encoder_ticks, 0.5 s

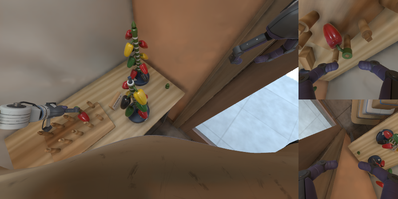R joints 158 44 -117 133 -74 41 84, 286 -279 1218, 15 0 -99, -4 100 0, 39, tips 0 -28 130, 0 27 131. L joints 74 85 -114 127 -24 -33 9, 321 397 902, 48 -8 -87, 18 98 0, 39, tips 0 28 130, 0 -27 130. Torso joints 588. Base. Camera 78 -3 1437, 45 -3 -89, -6 -100 0
3851,2546,718,3565,1211,2514,2999,39,0,-28,130,0,27,131,2887,3016,745,3495,1775,1669,2148,39,0,28,130,0,-27,130,588,0,0,2048

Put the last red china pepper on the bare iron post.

3851,2546,718,3565,1211,2514,2999,39,0,-28,130,0,28,131,2887,3013,746,3497,1772,1664,2152,39,0,29,130,0,-27,130,588,0,0,2048
